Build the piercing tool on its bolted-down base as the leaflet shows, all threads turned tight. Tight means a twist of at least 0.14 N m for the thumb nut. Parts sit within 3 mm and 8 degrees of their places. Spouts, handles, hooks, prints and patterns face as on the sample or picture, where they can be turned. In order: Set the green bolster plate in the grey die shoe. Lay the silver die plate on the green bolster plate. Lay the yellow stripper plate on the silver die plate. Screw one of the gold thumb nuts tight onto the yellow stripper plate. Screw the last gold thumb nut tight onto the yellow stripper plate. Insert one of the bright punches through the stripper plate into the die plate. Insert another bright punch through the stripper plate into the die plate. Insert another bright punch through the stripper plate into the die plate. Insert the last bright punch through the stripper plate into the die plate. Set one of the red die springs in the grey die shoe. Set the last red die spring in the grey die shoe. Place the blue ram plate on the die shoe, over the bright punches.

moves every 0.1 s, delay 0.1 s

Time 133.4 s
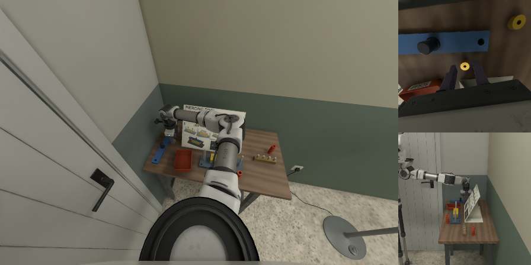C549 R459672385500600501507499600037e529590332 E500549

R500504500
hold
hold
hold
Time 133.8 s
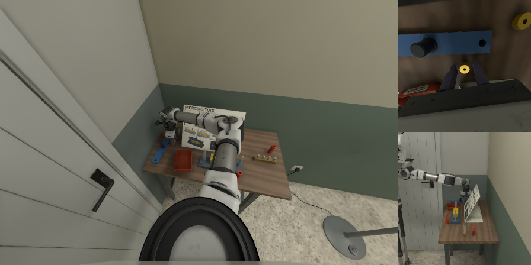C549 R459675385500600501508499600037e528591332 E500549

R500500500500500499463
hold
hold
hold
hold
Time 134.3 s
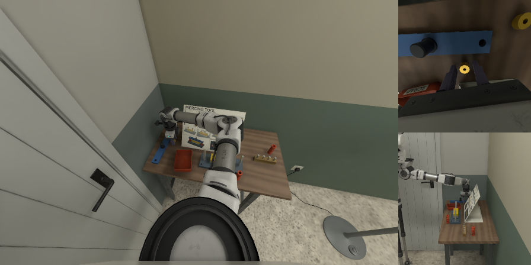C549 R459675385501600501508499600026e528591332 E500549

hold
hold
hold
R500496500
R500490500
